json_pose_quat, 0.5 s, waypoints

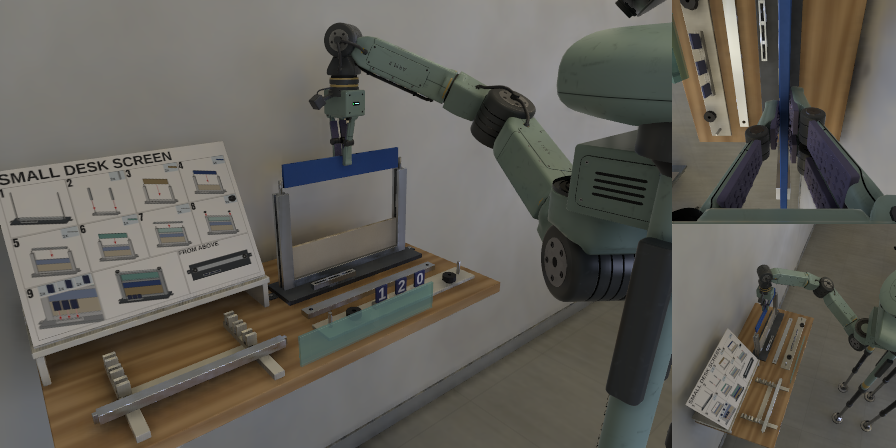R 797 1 1085, 0 2 -100, 100 0 0, 7. Base. Camera -51 633 1310, 77 -54 -34, -59 -81 -3
{"arm": {"position": [0.797, 0.001, 1.085], "rotation": [0.007, -0.707, -0.707, -0.007], "gripper": 0.007}, "base": [0.000, 0.000, 0.000]}

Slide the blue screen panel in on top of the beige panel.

{"arm": {"position": [0.797, -0.001, 1.076], "rotation": [0.007, -0.707, -0.707, -0.009], "gripper": 0.000}}
